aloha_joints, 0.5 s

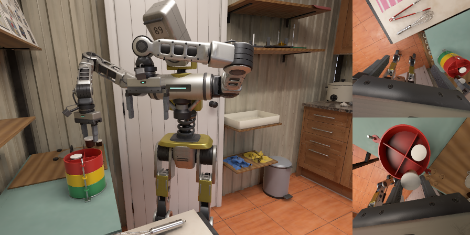R joints 9 118 -24 134 103 -62 41, 272 -368 219, -1 0 -100, -15 -99 0, 46. L joints 111 8 -87 85 -70 97 -101, 403 -31 364, 0 0 -100, 0 -100 0, 110. Torso joints 471. Base. Camera 983 212 503, -94 -24 -23, -24 97 -3
[1.931, 0.142, -1.525, 1.486, -1.222, 1.693, -1.767, 1.00, 0.157, 2.067, -0.414, 2.335, 1.797, -1.084, 0.712, 0.42, 0.471, 0.000, 0.000, 0.000]

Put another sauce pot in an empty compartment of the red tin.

[1.931, 0.142, -1.525, 1.486, -1.222, 1.694, -1.768, 1.00, 0.065, 2.010, -0.352, 2.323, 1.727, -1.079, 0.768, 0.40, 0.471, 0.000, 0.000, 0.000]
